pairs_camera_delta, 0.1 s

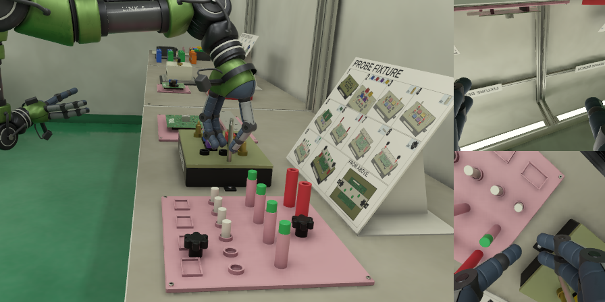R -1 -17 833, -9 95 30, -78 -25 57, 17, tips 0 -18 145, 12 17 146, -12 17 146. L -428 -149 1287, 88 -36 32, -46 -40 79, 126, tips 0 75 145, 12 -74 147, -12 -74 147. Base. Camera 325, 6 -96 -28

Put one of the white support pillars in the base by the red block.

R: position x=-13 y=+43 z=-22 rotation rx=+0.6 ry=-5.5 rz=-2.6 grip=+1 thumb thumb_x=+0 thumb_y=+0 thumb_z=+0 index index_x=+0 index_y=+0 index_z=+0 middle middle_x=+0 middle_y=+0 middle_z=+0 | L: position x=+0 y=+0 z=+0 thumb thumb_x=+0 thumb_y=+0 thumb_z=+0 index index_x=+0 index_y=+0 index_z=+0 middle middle_x=+0 middle_y=+0 middle_z=+0 | base forward=+0 left=+0 turn_left=+0.0
